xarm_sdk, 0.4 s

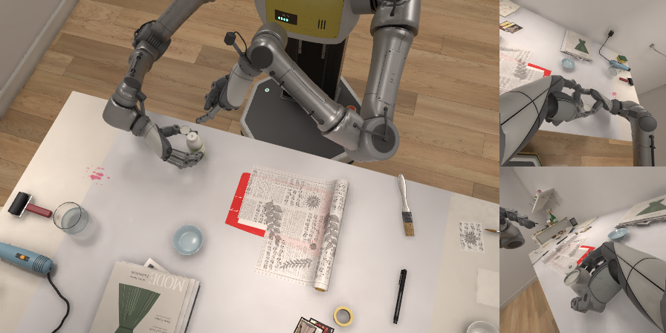R 524 -200 65, -45 76 -47, 86 50 0, 62, tips 12 11 134, 25 89 135, 7 90 135, -11 89 131. L 452 -171 224, -6 -82 -56, -88 -22 42, 0, tips 27 -85 102, 31 -118 131, 6 -43 70, -11 -40 63. Camera 996 205 1142, -38 -19 -90, -32 94 -7
right.set_servo_cartesian([524.0, -200.0, 65.0, 179.8, -62.2, 120.4])
right.set_gripper_position(505)
right.move_thumb(12.2, 11.4, 134.0)
right.move_index(25.0, 88.6, 135.5)
right.move_middle(6.9, 89.8, 135.3)
right.move_ring(-11.0, 88.8, 131.3)
left.set_servo_cartesian([452.2, -170.6, 224.3, 143.6, -45.6, -48.2])
left.set_gripper_position(0)
left.move_thumb(27.1, -84.9, 102.0)
left.move_index(30.8, -118.3, 131.1)
left.move_middle(5.6, -43.4, 70.2)
left.move_ring(-10.9, -40.5, 63.3)

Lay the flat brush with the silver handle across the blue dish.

right.set_servo_cartesian([531.3, -212.8, 70.8, 179.8, -62.2, 120.4])
right.set_gripper_position(581)
right.move_thumb(11.6, 5.8, 134.0)
right.move_index(25.0, 95.9, 135.5)
right.move_middle(6.9, 96.1, 135.3)
right.move_ring(-11.0, 96.1, 131.4)
left.set_servo_cartesian([452.2, -170.7, 224.0, 143.6, -45.6, -48.2])
left.move_thumb(27.2, -85.3, 101.9)
left.move_index(31.3, -118.1, 131.3)
left.move_middle(6.4, -43.1, 69.0)
left.move_ring(-10.8, -40.4, 62.9)
